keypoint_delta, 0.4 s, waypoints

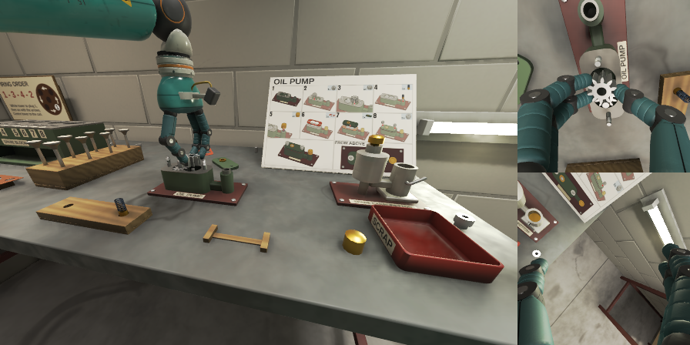R 403 -112 283, 19 82 53, 69 -50 53, 126, tips 0 -75 146, 12 74 147, -12 74 147. L -149 111 360, -1 100 1, -40 1 -92, 23, tips 0 20 145, 12 -21 146, -12 -20 146. Base. Camera 1021, 0 39 92, 100 0 0

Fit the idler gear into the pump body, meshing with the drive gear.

R500500500t500500500i500500500m500500500 L498512499510500513498500487t500489496i500508498m500509497
